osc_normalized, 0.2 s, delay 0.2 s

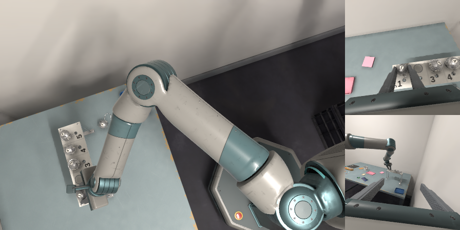R 686 -30 524, -14 95 -27, 99 14 -1, 128. L 335 772 199, 5 52 -85, 100 -9 0, 38. Camera 232 466 1349, 20 -9 -98, -42 -91 0

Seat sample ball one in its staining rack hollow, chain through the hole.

[0.000, 0.000, 0.000, 0.000, 0.000, 0.000, -1.00, 0.000, 0.000, 0.000, 0.000, 0.000, 0.000, 0.48]
